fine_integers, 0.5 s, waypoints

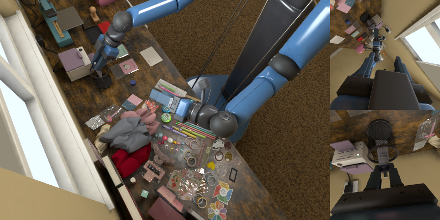R 674 -229 886, 64 -1 -76, 2 100 0, 24. L 568 102 1049, 40 -88 -26, 64 6 77, 56. Camera 770 406 1708, -26 -34 -90, -85 52 5
67418,-22853,88617,244,24414,-34,2425,56771,10175,104893,15809,9378,-1579,5624

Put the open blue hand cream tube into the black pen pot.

67407,-22857,85329,246,24407,-34,2004,56765,10182,104896,15806,9360,-1587,5624
